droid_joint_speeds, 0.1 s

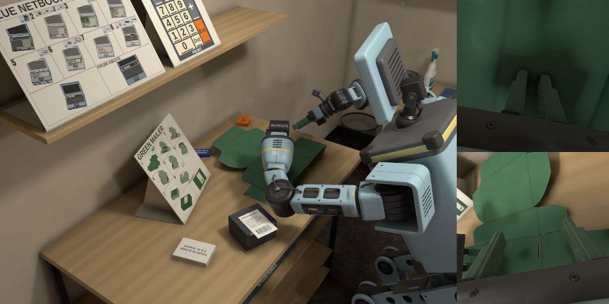R joints 127 54 -95 116 58 -40 76, 609 -151 103, 66 48 -58, 22 -86 -46, 74. L joints 105 19 -65 87 72 -94 -27, 577 45 17, 9 -20 -98, -100 -3 -8, 16. Torso joints 297. Base. Camera -165 1331 1075, 51 -66 -55, -80 -60 -2

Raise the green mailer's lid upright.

[-0.46, -0.16, 0.39, -1.04, 1.79, 0.54, -1.91, 0.36, 0.00, 0.00, 0.00, 0.00, 0.00, 0.00, 0.00, 0.85, -0.001, 0.000, 0.000, 0.00]
